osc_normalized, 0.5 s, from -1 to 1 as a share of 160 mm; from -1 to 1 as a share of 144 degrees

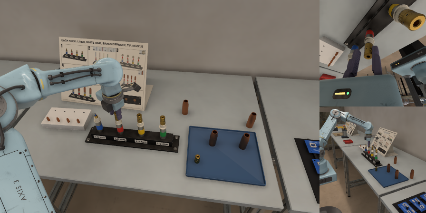R 579 25 145, 1 -1 -100, -60 -80 1, 30. Base. Camera 48 -173 717, 71 6 -70, 6 -100 -3

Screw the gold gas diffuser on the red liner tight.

[-0.010, -0.037, 0.000, 0.000, 0.000, 0.076, 0.18, 0.000, 0.000, 0.000]
